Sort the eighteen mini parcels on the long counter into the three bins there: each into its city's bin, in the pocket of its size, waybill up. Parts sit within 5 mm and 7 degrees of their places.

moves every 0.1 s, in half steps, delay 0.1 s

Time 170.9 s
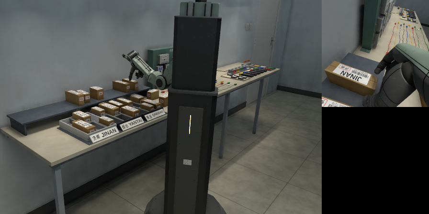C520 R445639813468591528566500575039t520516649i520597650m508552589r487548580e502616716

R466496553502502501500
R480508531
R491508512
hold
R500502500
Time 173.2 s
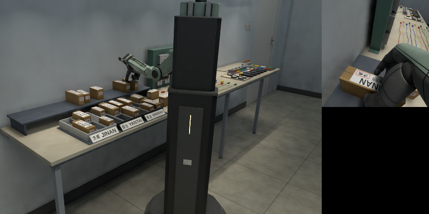C520 R438649824469591528567500574032t520521648i520591650m508552589r487548580e498609721

Rt500504500i500496500
Rt500503500i500496500
Rt500498500i500496500
Rt500501500i499500500
R502496501t500505499i500497499m500500499r500500499
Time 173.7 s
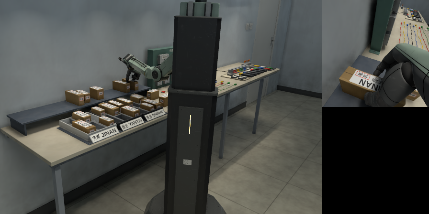C520 R439649824468590528566500575027t519523649i520586650m508552589r487548580e499610721

R500478500t501509499i501493499m500500496r500500496
R500456500t501510498i501491498
R499426497t501509499m500500496r500500496
R501408492t501510499i501490499m500500496r500500497
R501414475502500501500m500500496r500500497
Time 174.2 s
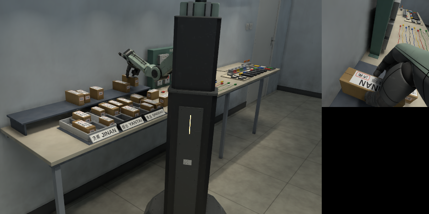C520 R439637824468590528566500575024t519525648i520586649m508552585r487548575e498609722

R499432452m500500496r500500497
R497460426501500503500m500500496r500501497
R496482406502498505500
R497502396504498506500m500500497r500501497
R499512392506500507500
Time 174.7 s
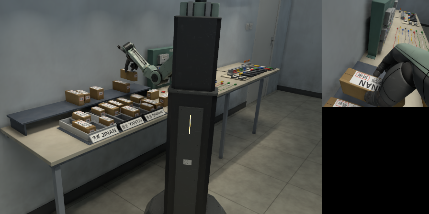C520 R438624806465588531566500575024t519526649i520586650m508552579r487549571e498614714

R497518392506500507500m500501498r500501498
R497518392506500507500
R494516393507500509500m500502499r500502499
R493518392507500509500
R488518392509500510500
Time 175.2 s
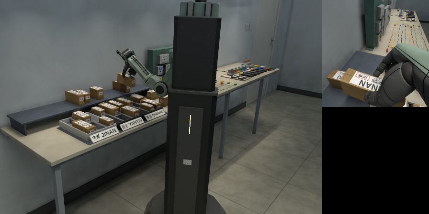C520 R436628773458582537566500575025t519526649i520586650m508554576r487551568e506630691

R484518393509500510500
R477518394508500512500
R471518397508500512500
R467518397509500510500
R462518399507498509500
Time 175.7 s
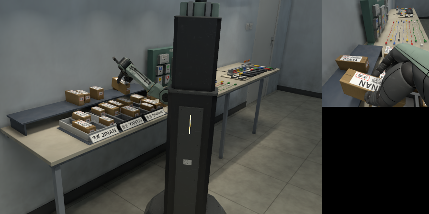C520 R430632748450575544566500575025t519526649i520586650m508554576r487552568e512635678

R457518402505498508500
R453516405504500506500
R447514409
R442514411
R440512412497498497500
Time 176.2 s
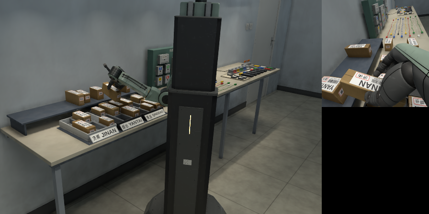C520 R416636722447570548566499575025t519526649i520586650m508554576r487552568e509634668

R439512414492498493500
R436510415487498489500
R436510417484498485500
R440516423484498481500
R445520431481498478500
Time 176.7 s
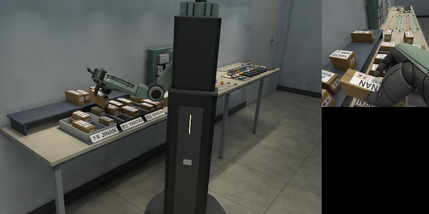C520 R399641698454579541566499575025t519526649i520586650m508554576r487552568e491624659

R453530443478500479500
R464540460478500479500
R478546474483498483500
R491542490487498489500
R499528497
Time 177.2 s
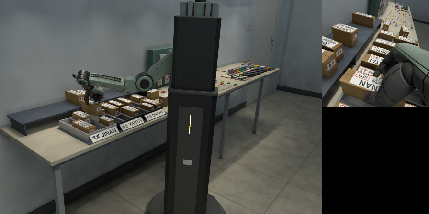C520 R389653685471592526566499575025t519526649i520586650m508554576r487552568e474607656

R500510500496500499500
hold
hold
hold
R500500500502500501500
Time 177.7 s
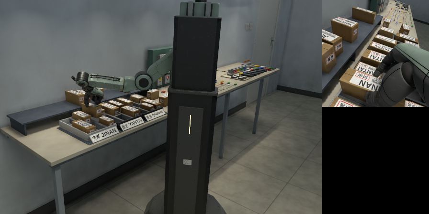C520 R389655685472593525566500575025t519526649i520586650m508554576r487552568e473606656

R500502500
R501508498502500501500
R500514500
R497516503
R496518505
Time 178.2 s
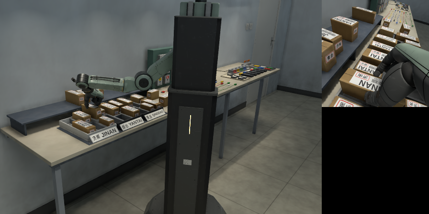C520 R389658685471592526566499575025t519526649i520586650m508554576r487552568e473606656

R500526500504500501500
R504534495505500504500
R507534494504500506500
R506528496502500505500
R505516498501500503500
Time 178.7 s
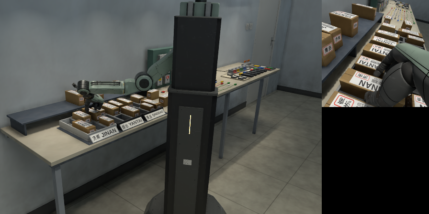C520 R389665685469590529566499575025t519526649i520586650m508554576r487552568e474607655

hold
hold
Rt501507499i501493499
R500496500t500502500i500497500
Rt500499500i500501500
R500494500
